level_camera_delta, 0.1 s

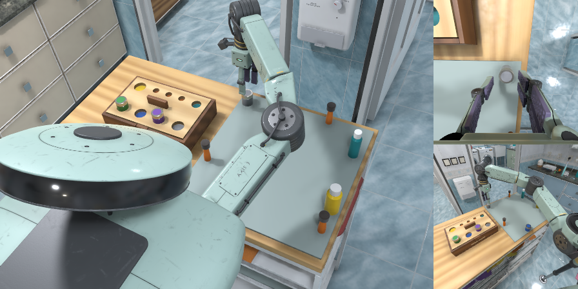R 21 906 1030, -1 100 0, 47 1 88, 48. Base. Camera 997, -6 75 66, 100 8 0

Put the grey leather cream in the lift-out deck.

R502502501501500499500 B500500500
